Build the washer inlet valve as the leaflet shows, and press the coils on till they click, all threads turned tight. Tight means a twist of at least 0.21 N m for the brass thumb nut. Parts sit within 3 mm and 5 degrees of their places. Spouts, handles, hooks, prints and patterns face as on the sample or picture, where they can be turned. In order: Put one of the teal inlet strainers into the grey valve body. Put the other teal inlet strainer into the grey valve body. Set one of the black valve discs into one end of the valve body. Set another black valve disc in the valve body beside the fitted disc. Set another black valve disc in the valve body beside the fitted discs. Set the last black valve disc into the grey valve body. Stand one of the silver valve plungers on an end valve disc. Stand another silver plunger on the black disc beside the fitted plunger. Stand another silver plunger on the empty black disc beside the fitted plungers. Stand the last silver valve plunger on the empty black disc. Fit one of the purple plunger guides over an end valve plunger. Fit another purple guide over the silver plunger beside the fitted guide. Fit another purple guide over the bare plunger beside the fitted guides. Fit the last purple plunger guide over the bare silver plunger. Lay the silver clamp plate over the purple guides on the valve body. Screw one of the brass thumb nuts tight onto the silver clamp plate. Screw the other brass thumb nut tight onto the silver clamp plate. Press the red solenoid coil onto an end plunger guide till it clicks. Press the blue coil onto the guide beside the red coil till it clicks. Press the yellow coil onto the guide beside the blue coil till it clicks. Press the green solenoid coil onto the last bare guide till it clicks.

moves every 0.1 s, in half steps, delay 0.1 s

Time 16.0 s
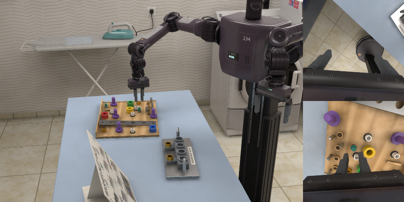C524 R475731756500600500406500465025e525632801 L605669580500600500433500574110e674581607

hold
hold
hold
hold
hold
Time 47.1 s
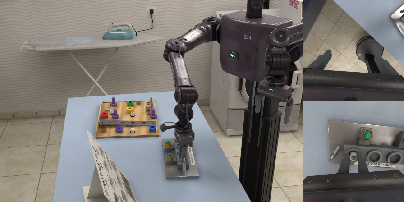C524 R527737617500600500478500598018e521637685 L605670580500600500433500574110e674580606

R500500504
hold
R500500504500500500510
R500500504500500500508
hold
hold
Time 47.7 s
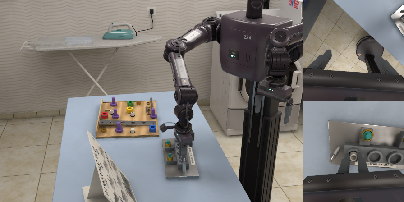C524 R527737617500600500478500598022e521637685 L606670580500600500433500574110e674580606

R500498502
R500488504
R495478510
R482478527
R469484546500500500505
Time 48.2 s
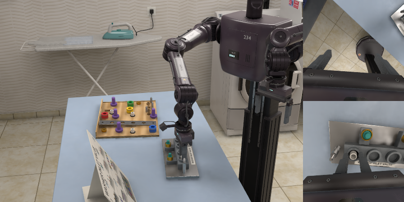C524 R526734618500600500478500598026e518635687 L605670580500600500433500574110e674580606

R454488567
R445490581
R441494587
R441496587
R439496585e462486572
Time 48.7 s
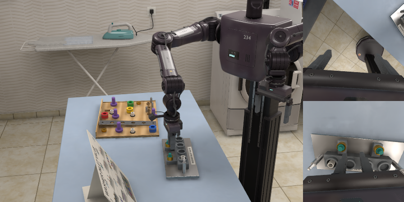C524 R512732638500600500478500598031e503631707 L605669580500600500433500574110e674580606

R441498585e468486570
R441498587e474486573
R439500587
R439504586
R439504586
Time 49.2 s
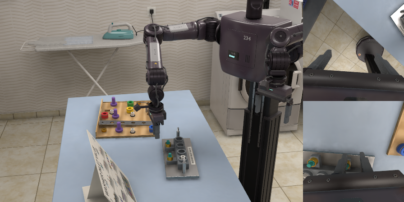C524 R495732661500600500478500598031e496628729 L605670580500600500433500574110e674581606

R439506587
R441506585
R441510585
R441514583
R443518579e502500540
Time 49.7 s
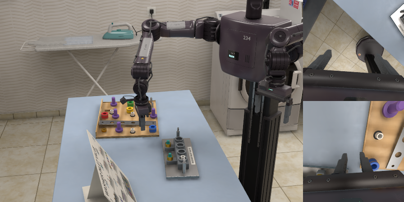C524 R478734684500600500478500598031e495628748 L605669580500600500433500574110e674581606

R452522569e502502528
R467524548e501508514
R482524527
R493514512
hold
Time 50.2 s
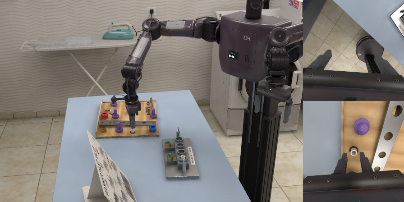C524 R468741698500600500478500598031e496629753 L605669580500600500433500574110e674581606

hold
hold
hold
hold
R502498500
R502498498
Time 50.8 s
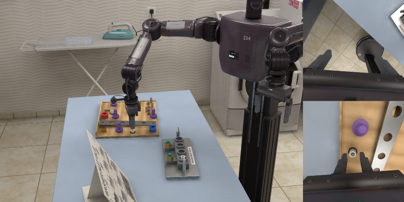C524 R468741698500600500478500598031e496629753 L605669580500600500433500574110e674581606

hold
hold
hold
R504506502
R506514500
R504520500
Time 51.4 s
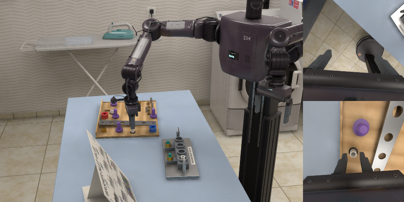C524 R468742697500600500478500598031e496630752 L605669580500600500433500574110e674581606

R504522500
R504514502
hold
hold
R502498502500500500481
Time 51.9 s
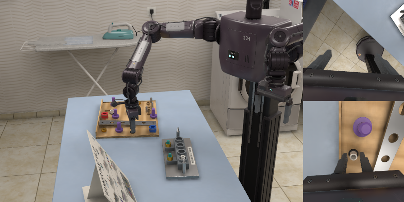C524 R469745697500600500478500598031e496632751 L605669580500600500433500574110e674581606

hold
hold
hold
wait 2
R502496500
R502484500
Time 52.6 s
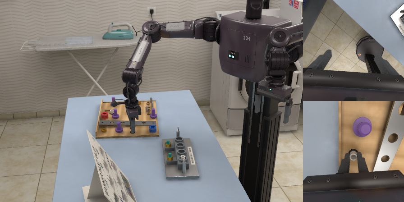C524 R469745697500600500478500598018e496631751 L605669580500600500433500574110e674581606

R506470496
R521466479
R538466460
R554468441500500500500
R562472430e493490451
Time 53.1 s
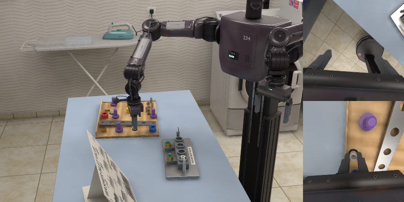C524 R474738691500600500478500598018e495629749 L605669580500600500433500574110e674581606

R569476426
R569478426
R571480426
R569480426
R569484426
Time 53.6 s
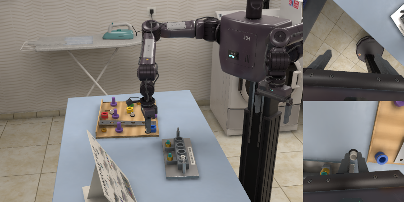C524 R493732670500600500478500598018e495628734 L605670580500600500433500574110e674581606

R569486426e513502423
R569486426e517498419
R569488426
R569492426
R568496428
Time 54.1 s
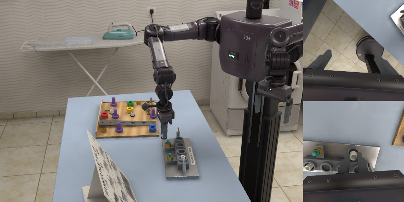C524 R512729648500600500478500598018e501629712 L605670580500600500433500574110e674580606

R564500432
R558506439
R541512456
R523516477
R510512493
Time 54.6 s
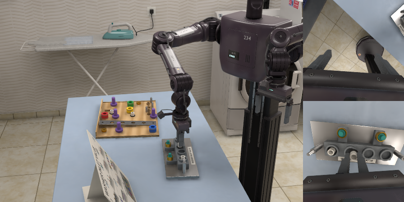C524 R526730632500600501478499598018e509633697 L606670580500600500433500574110e674580606

hold
hold
hold
R500498502
hold
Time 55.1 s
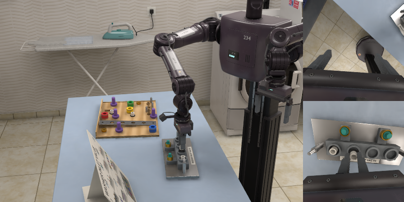C524 R527732631500600500478500598018e510633697 L605670580500600500433500574110e674580606

R500500504
R498506504
R498512504
R500516504
R500518504
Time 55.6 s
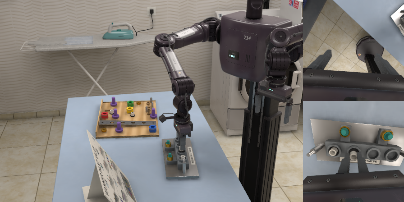C524 R527734631500600500478500598018e510634697 L605670580500600500433500574110e674580606

R500516502
R500512502
hold
hold
R500500502500500500510
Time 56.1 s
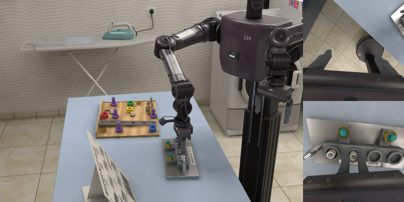C524 R527737631500600500478500598018e510636696 L605670580500600500433500574110e674580606

R500500502500500500508
hold
hold
hold
hold
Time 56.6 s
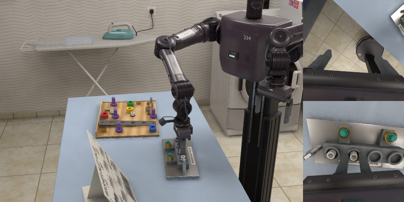C524 R527737631500600501478500598026e511636696 L605670580500600500433500574110e674580606

R500498504
R500486506
R495476512498500500505
R480476529e481478521
R463480552500502500500
R450482571
